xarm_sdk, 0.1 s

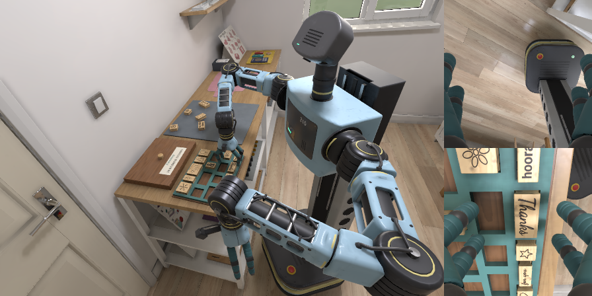R 346 -176 66, 0 0 -100, -84 54 0, 72, tips 19 -44 131, 19 44 131, -19 44 131, -19 -44 131. L 431 287 180, 0 0 -100, 0 -100 0, 112, tips 19 66 131, 19 -66 131, -19 -66 131, -19 66 131. Base. Camera 464 582 777, -9 -77 -64, -97 22 -12
right.set_servo_cartesian([345.9, -176.1, 66.1, -180.0, 0.0, -122.5])
right.set_gripper_position(545)
right.move_thumb(18.9, -43.9, 130.7)
right.move_index(18.6, 43.9, 131.2)
right.move_middle(-18.6, 44.0, 131.2)
right.move_ring(-18.6, -44.0, 131.1)
left.set_servo_cartesian([431.2, 287.3, 180.3, 179.9, 0.1, 0.0])
left.set_gripper_position(850)
left.move_thumb(18.6, 66.1, 131.0)
left.move_index(18.6, -66.1, 131.0)
left.move_middle(-18.6, -66.1, 131.0)
left.move_ring(-18.6, 66.1, 131.0)
base.move(0.0, 0.0, 0.0)

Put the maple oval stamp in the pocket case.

right.set_servo_cartesian([359.0, -233.1, 75.8, -180.0, -0.2, -122.5])
right.set_gripper_position(547)
right.move_thumb(18.9, -44.1, 130.7)
right.move_index(18.6, 44.8, 131.1)
right.move_middle(-18.6, 43.9, 131.3)
right.move_ring(-18.6, -44.1, 131.1)
left.set_servo_cartesian([431.2, 286.8, 180.5, 179.9, 0.1, 0.0])
base.move(0.0, -0.1, 0.0)
